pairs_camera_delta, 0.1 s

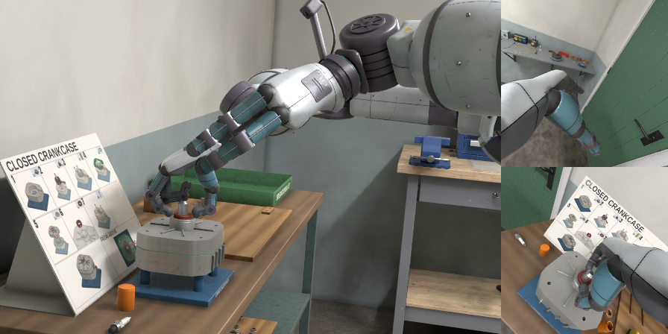R -136 99 1583, -7 98 16, -100 -6 -6, 20, tips 25 29 133, 25 86 135, 9 54 85. L -44 -32 1006, -82 52 23, 15 -20 97, 119, tips 21 14 152, 30 -130 154, 6 -130 154. Base. Camera 1380, 7 -98 -17

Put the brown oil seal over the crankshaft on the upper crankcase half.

R: position x=-1 y=-2 z=+0 grip=-1 thumb thumb_x=-1 thumb_y=+0 thumb_z=+0 index index_x=+0 index_y=+0 index_z=+0 middle middle_x=+0 middle_y=+1 middle_z=+6 | L: position x=+0 y=+0 z=+0 thumb thumb_x=+0 thumb_y=+0 thumb_z=+0 index index_x=+0 index_y=+0 index_z=+0 middle middle_x=+0 middle_y=+0 middle_z=+0 | base forward=+0 left=+0 turn_left=+0.0
